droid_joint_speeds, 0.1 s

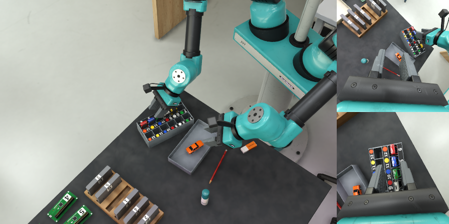R joints -18 49 106 -107 31 -64, 733 -14 115, 61 -5 -79, -9 -100 -1, 33. L joints 12 27 94 -143 -38 -83, 719 270 317, 49 -54 -68, -67 -74 11, 33. Camera 1122 681 1332, -29 -46 -84, -82 57 -3

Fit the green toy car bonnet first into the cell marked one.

[0.02, 0.03, 0.00, -0.07, 0.00, 0.06, 0.65, 0.00, 0.00, 0.00, 0.00, 0.00, 0.00, 0.64]
